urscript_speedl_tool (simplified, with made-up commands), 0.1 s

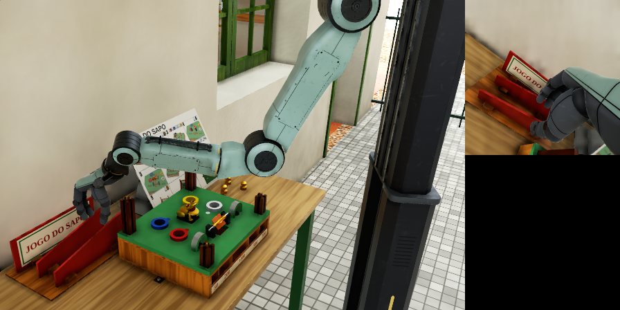R -359 693 1062, 1 100 0, -87 1 49, 40, tips 19 27 148, 31 86 150, 8 86 150, -14 49 79. Base. Camera 857, 2 42 91, 100 -4 0

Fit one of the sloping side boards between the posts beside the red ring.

speedl(in_tool([0.023, 0.037, 0.069, 0.01, 0.01, 0.02]), a=5)
rq_move(167)
set_thumb([0.000, 0.000, 0.000])
set_index([0.000, 0.000, 0.000])
set_middle([0.000, 0.000, 0.000])
set_ring([0.000, 0.000, 0.000])
set_base([0.000, 0.000, 0.00])
